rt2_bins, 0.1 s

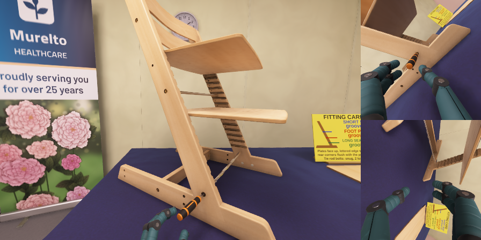R 485 -388 221, 83 25 -49, 47 15 87, 46, tips 0 -32 145, 12 31 147, -12 32 146. L 482 35 74, 89 -46 4, -26 -57 -78, 36, tips 0 4 152, 12 -51 147, -12 -48 147. Base. Head 5 7. Camera 200 9 363, 99 9 -13, 9 -100 0

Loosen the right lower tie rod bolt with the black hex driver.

0 128 128 128 128 128 128 161 128 128 128 128 128 128 128 128 128 128 128 128 130 127 128 183 128 128 128 128 128 128 128 128 128 128 128 128 128 128
